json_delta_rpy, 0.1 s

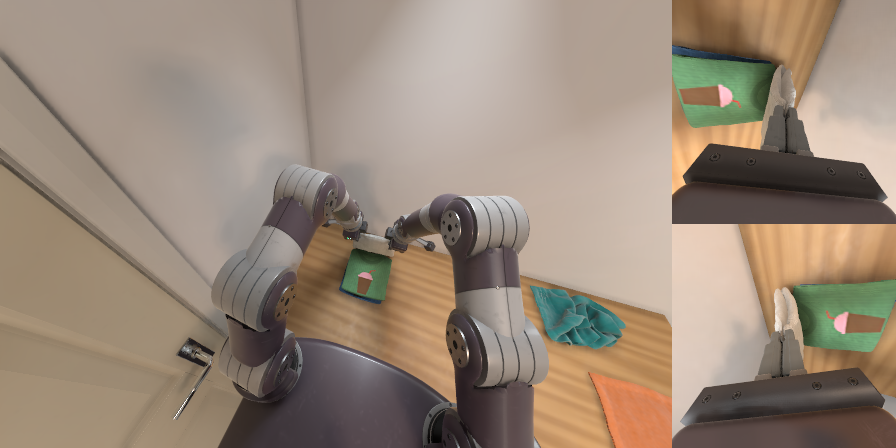R 555 1 1006, 42 14 -90, -90 -3 -42, 6. L 549 134 1006, 43 -9 -90, 90 8 42, 6. Base. Head 20 48. Camera 18 27 1657, 63 23 -74, 34 -94 0

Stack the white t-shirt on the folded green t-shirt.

{"right": {"position": {"x": -3.5, "y": -0.4, "z": -2.1}, "rotation": {"roll": 0.0, "pitch": -0.3, "yaw": 0.1}, "grip": 0.06}, "left": {"position": {"x": -3.1, "y": -0.7, "z": -2.3}, "grip": 0.06}}
